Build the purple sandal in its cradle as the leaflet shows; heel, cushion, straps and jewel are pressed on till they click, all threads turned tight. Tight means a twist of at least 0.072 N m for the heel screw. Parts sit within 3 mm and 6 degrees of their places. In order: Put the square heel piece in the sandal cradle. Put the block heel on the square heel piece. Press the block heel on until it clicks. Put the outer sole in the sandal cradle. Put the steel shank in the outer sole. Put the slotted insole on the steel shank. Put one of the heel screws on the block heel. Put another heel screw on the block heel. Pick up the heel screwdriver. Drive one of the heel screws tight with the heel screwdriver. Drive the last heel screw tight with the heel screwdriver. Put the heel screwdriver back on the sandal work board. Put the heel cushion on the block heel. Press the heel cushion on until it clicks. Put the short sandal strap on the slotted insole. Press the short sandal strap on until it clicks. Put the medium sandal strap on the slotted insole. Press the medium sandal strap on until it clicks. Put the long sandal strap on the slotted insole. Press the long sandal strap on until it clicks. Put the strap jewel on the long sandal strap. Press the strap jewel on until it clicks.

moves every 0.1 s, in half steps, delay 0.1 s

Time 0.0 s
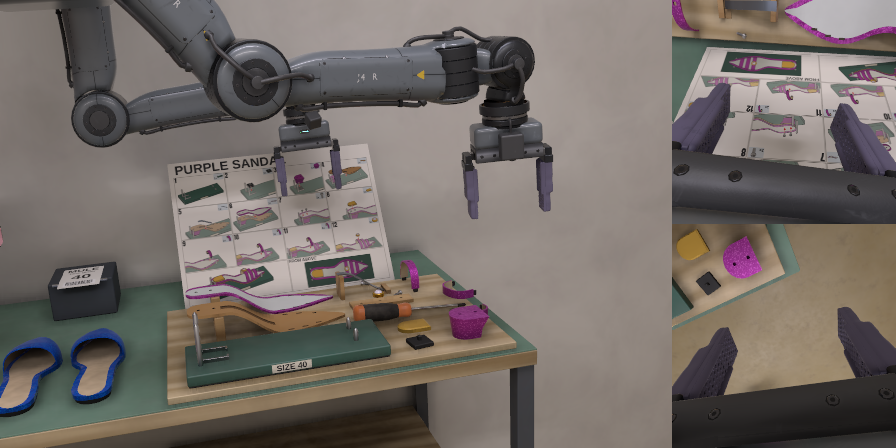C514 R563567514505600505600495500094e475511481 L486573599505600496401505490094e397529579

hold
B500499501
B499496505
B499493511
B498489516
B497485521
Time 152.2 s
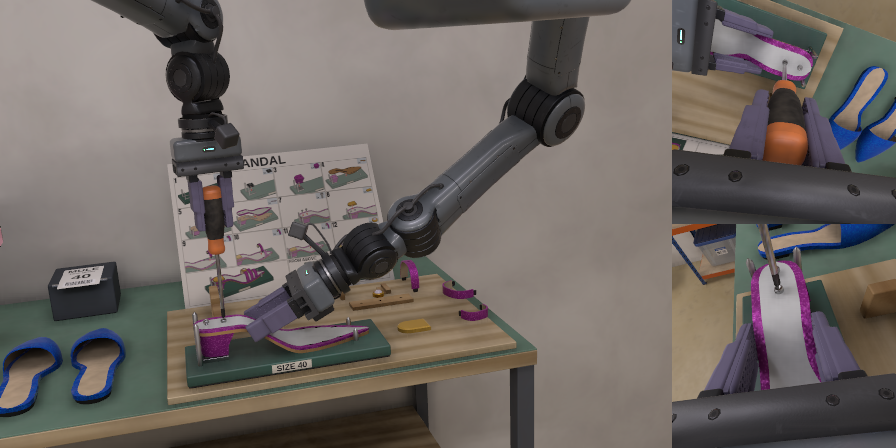C514 R463605513412545485483500598050e585534545 L454565511500600500406500466030e425468451

L500510500
L500510500500508500500
L502508499500546500500e503488508
L501508497500586500500e502480506
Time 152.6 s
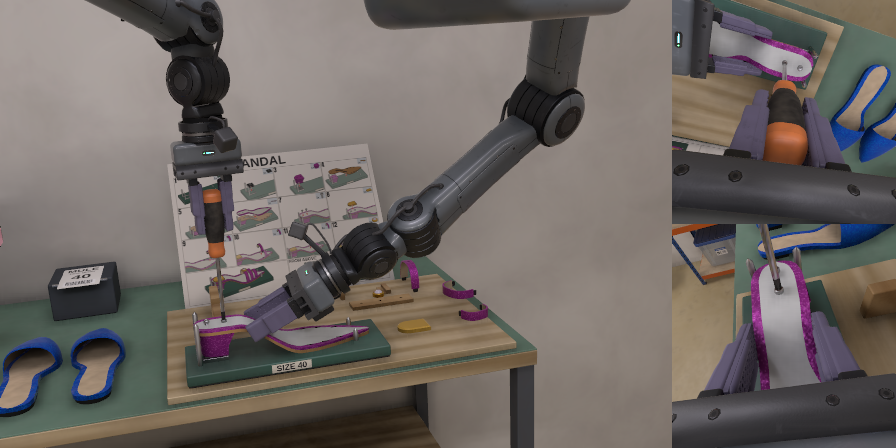C514 R463605513412545485483500598050e585534545 L454566512500600499404500473030e425469452

L501508497500602500500e503480508
L501508497500604500500e504474510
L501508497500606500500
L501508497501608502500
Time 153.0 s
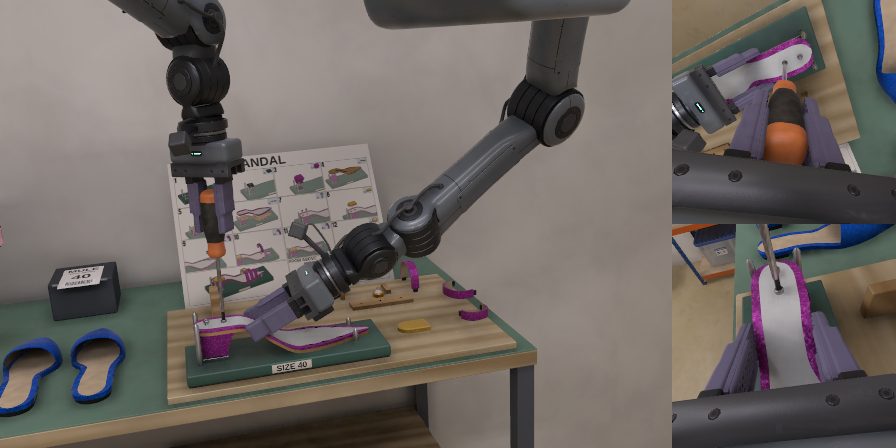C514 R463605513412545485483500598050e585534545 L454566511500600499412500547030e426463454

L501508497501608502500
L499508498500606500500e503474508
L499506498502606499500e505468508
L499506498500606500500
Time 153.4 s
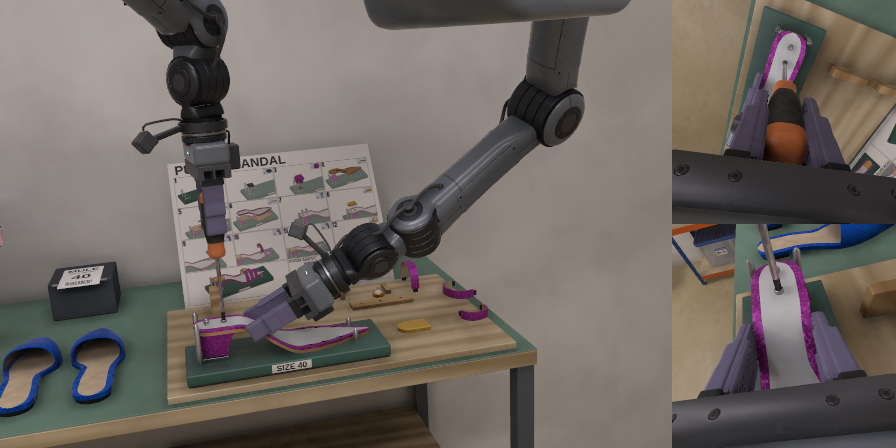C514 R463605513412545485483500598050e585534545 L454566511500600500473500596030e427457456

L500508500501606502500
L499508498500606500500
L499506498502606499500
L499506498502606499500e506490506
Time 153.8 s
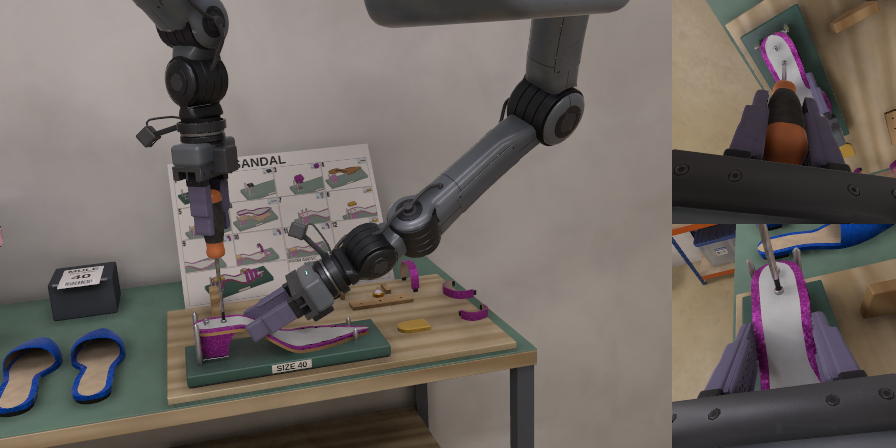C514 R463605513412545485483500598050e585534545 L454566511500600500551500586030e429451459

L500506500500606500500e501502502
L500506500501606502500e501504502
L500506500500608500500e500504500
L500506500500608500500e501504502
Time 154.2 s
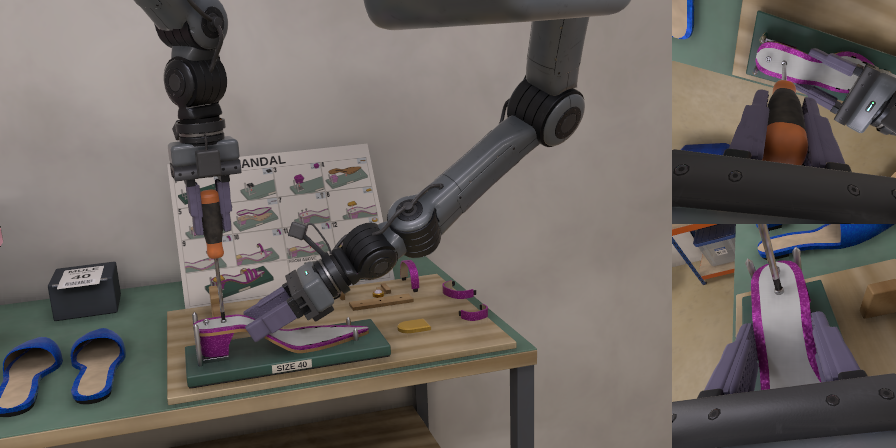C514 R463606513412545485483500598050e585534545 L454566511500600500597500522030e429449459

L501506502500606500500e497508499
L501508502500606500500
L502508499500606500500e502500503
L502506499502606499500e499506498
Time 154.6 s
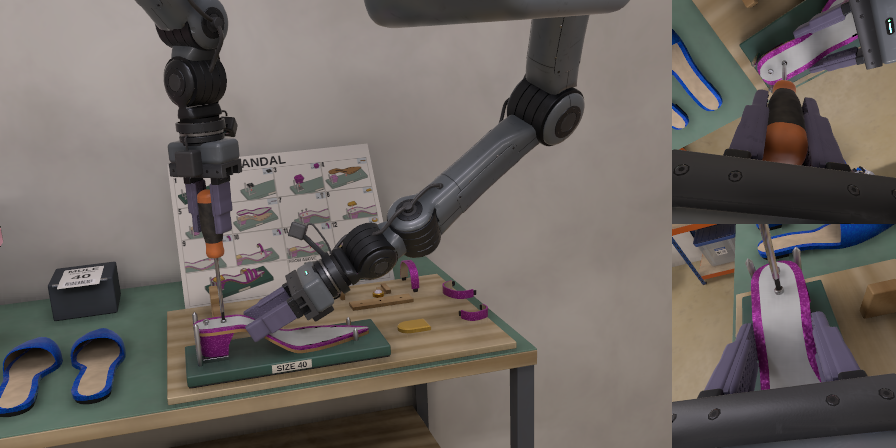C514 R463606513412545485483500598050e585534545 L454566512500600499583499445030e430449460

L502506499502606499500e500502500
L503506501502600499500e502502503
L503506501500562500500
hold
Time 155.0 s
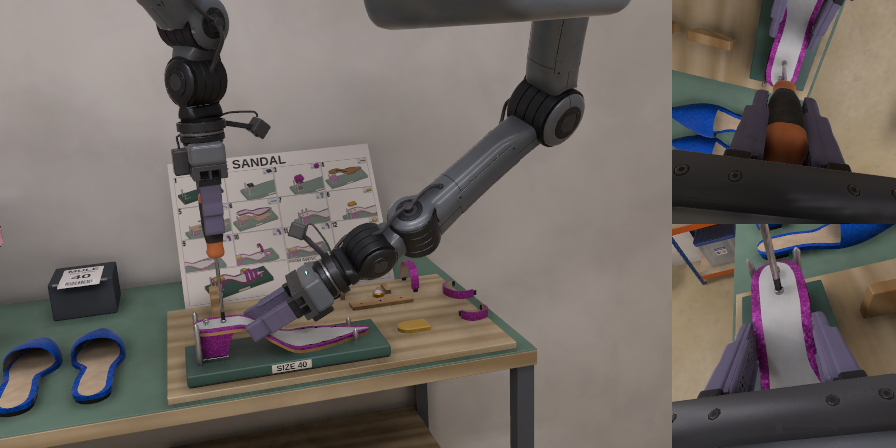C514 R463606513412545485483500599050e585534545 L454566512500600499524499403030e430449460

L502506499502504499500
hold
hold
L502500499502488499500
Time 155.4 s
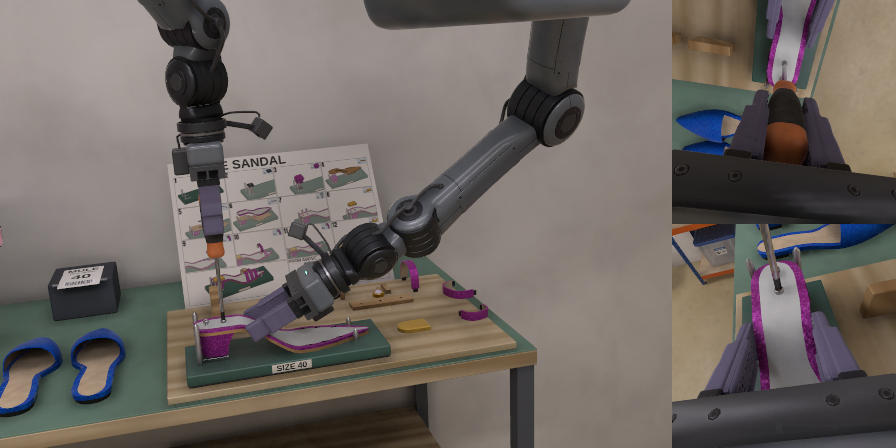C514 R463606513412545485483500599050e585534545 L454566512500600499520499402030e430449461

L502494499502470499500
L500490500502438499500
L498490501500406500500
L498496497500390500500
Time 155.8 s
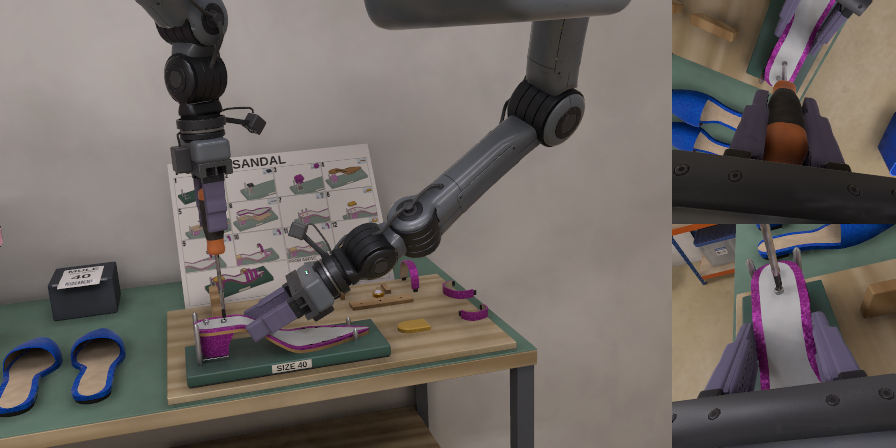C514 R463606513412545485483500598050e585534545 L454565512501600500554500416030e429450459

L499500498500388500500
L499500498500388500500
L500500500500388500500
L499500498500388500500
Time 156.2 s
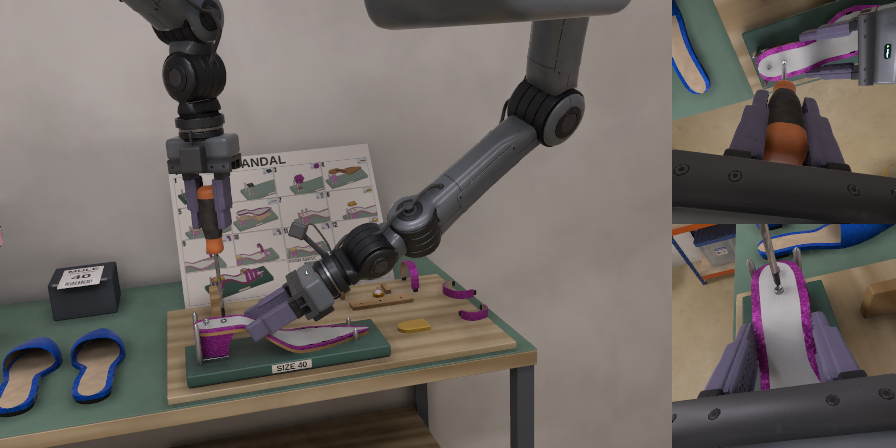C514 R463605513412545485483500598050e585534545 L454565511500600500599500486030e426457454

L499500498500390500500e495524492
L502500499500388500500
L502500499500388500500
L502502499500388500500
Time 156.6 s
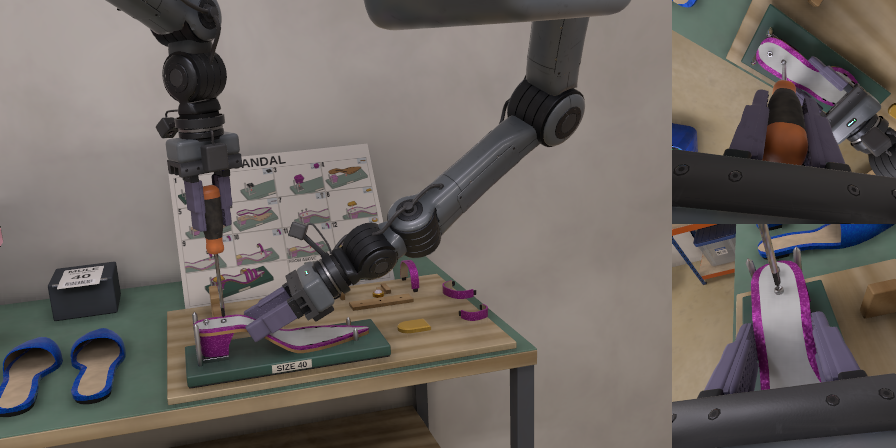C514 R463605513412545485483500598050e585534545 L454565511500600501575499566030e424463452

L502500499500388500500e500520496
L502500499500388500500e501500502
L500500500500388500500
L501500502500388500500e503498508
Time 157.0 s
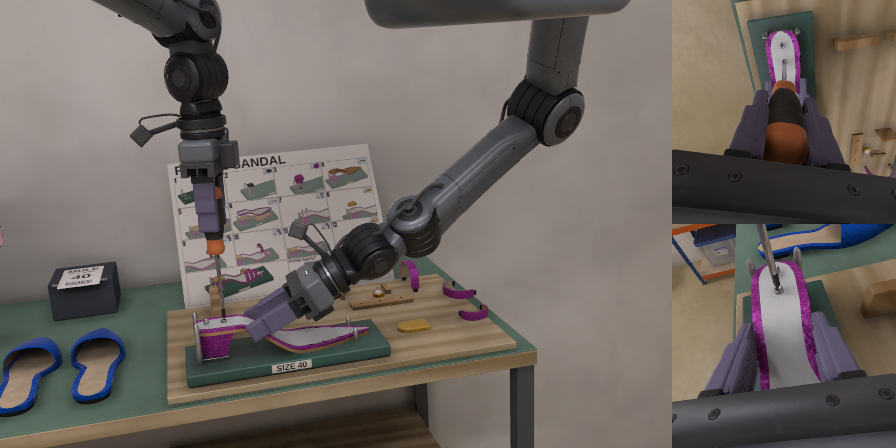C514 R463605513412545484483500598050e585534545 L454565511499600501499499600030e424467451

L503500501500388500500e503492508
L501498502500388500500e501498502
L500500500500388500500e501498502
L501500502500388500500e501500502
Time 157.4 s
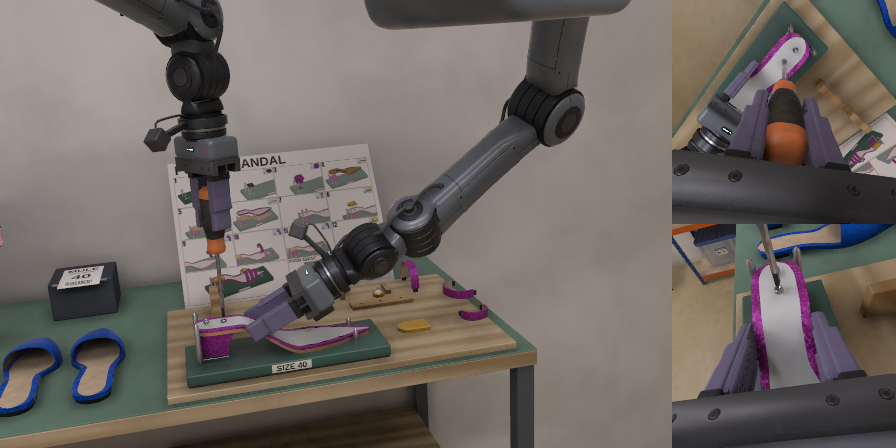C514 R463606513412545485483500598050e585534545 L454565511499600500423499564030e424467451

L501498502500388500500e501500502
L501500502500388500500e501502502
L501500502500396500500e501496502
L500500500500436500500
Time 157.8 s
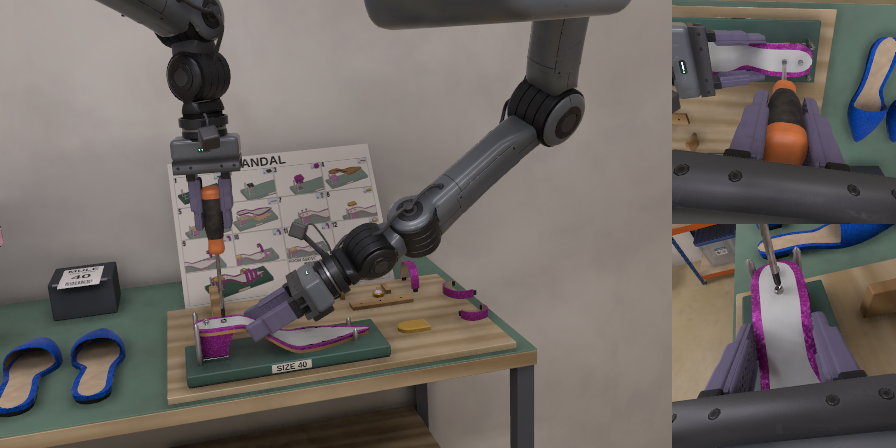C514 R463606513412545485483500598050e585534545 L454565511499600499401499484030e425467452

hold
Le499496498
hold
L500498500500500500500
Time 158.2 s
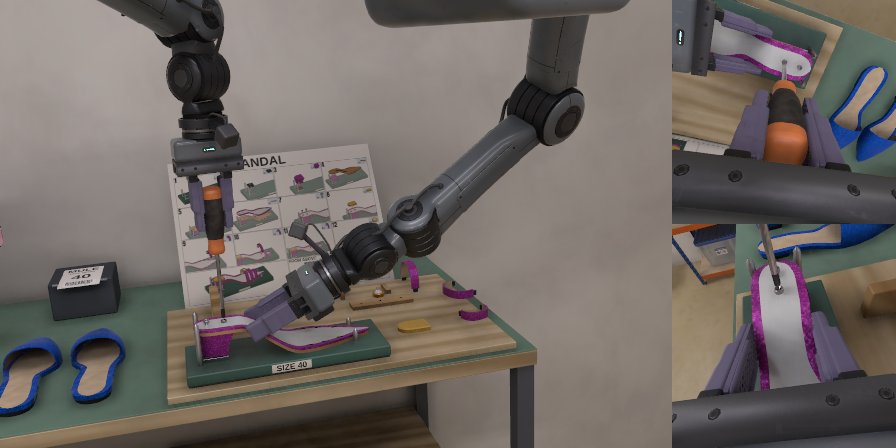C514 R463606513412545485483500598050e585534545 L454565511499600499406499466030e425467452

hold
L500500500
L500506500
L500510500
L500510500
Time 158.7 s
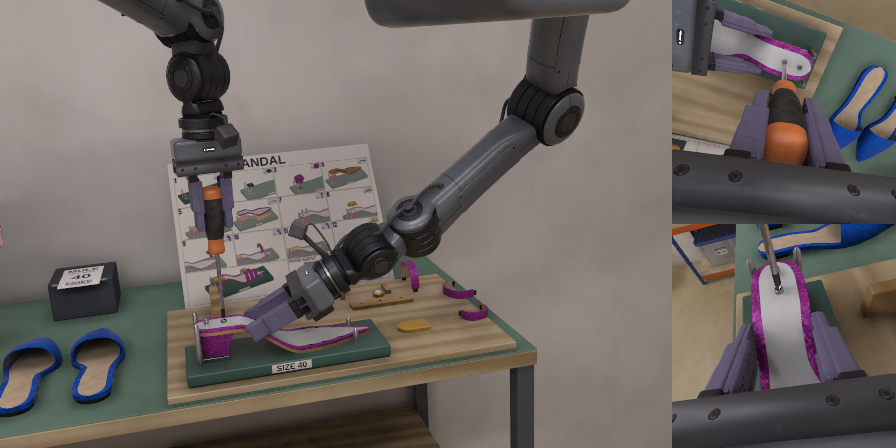C514 R463606513412545485483500598050e585534545 L454565511499600499406499466030e425467452

L500508500500508500500
L500508500500544500500
L500508500502584499500e500482504
L501508497502602499500e502474511
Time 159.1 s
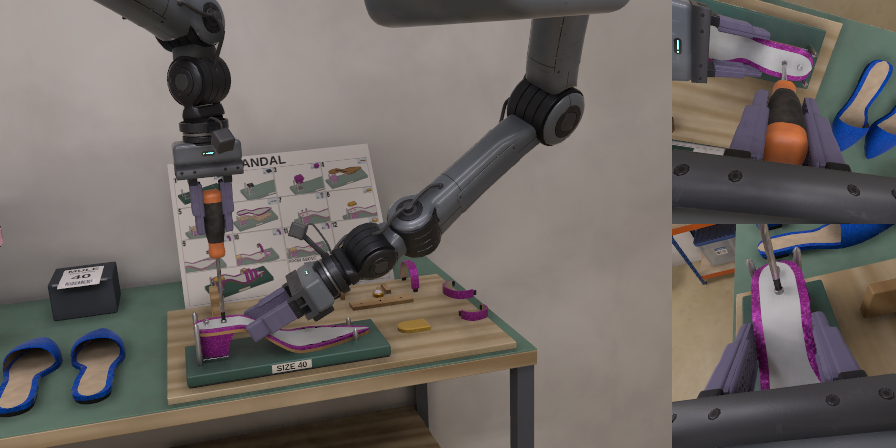C514 R463606513412545485483500598050e585533545 L454566511499600499402499480030e425467453

L501508497500606500500e504476507
L501508497501606502500e505474511
R500500500500500500506 L501508497501606502500
L499508498500606500500
